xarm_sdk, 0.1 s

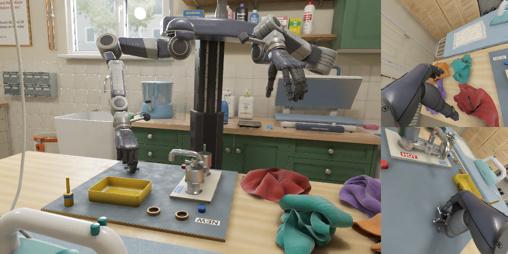R 294 -435 28, 0 0 -100, 98 20 0, 22, tips 15 21 125, 15 73 126, 6 44 74, -10 40 66, -21 39 59. L 546 -17 310, 0 0 -100, -100 0 0, 96, tips 15 12 123, 21 -106 124, 4 -106 125, -13 -107 122, -28 -104 102. Base. Camera 1223 -492 352, -94 28 -18, 28 96 3
right.set_servo_cartesian([294.2, -435.0, 28.3, -179.9, 0.2, 101.3])
right.set_gripper_position(197)
right.move_thumb(15.4, 21.0, 124.6)
right.move_index(15.4, 72.7, 125.8)
right.move_middle(6.5, 43.8, 74.3)
right.move_ring(-10.3, 40.3, 66.2)
right.move_little(-21.3, 39.5, 59.2)
left.set_servo_cartesian([545.9, -16.5, 309.6, 179.9, 0.1, -90.0])
left.set_gripper_position(850)
left.move_thumb(15.0, 12.0, 123.1)
left.move_index(21.1, -105.6, 124.2)
left.move_middle(4.0, -106.2, 125.3)
left.move_ring(-12.6, -106.9, 121.5)
left.move_little(-28.2, -104.4, 102.2)
base.move(0.0, 0.0, 0.0)

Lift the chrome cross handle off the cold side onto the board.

right.set_servo_cartesian([294.4, -435.0, 28.3, -179.9, 0.2, 101.4])
right.set_gripper_position(192)
right.move_thumb(15.6, 21.4, 124.6)
right.move_index(15.4, 71.9, 125.8)
right.move_middle(6.3, 43.4, 74.1)
right.move_little(-21.6, 39.5, 58.6)
left.set_servo_cartesian([546.1, -16.6, 309.5, 179.8, 0.1, -90.0])
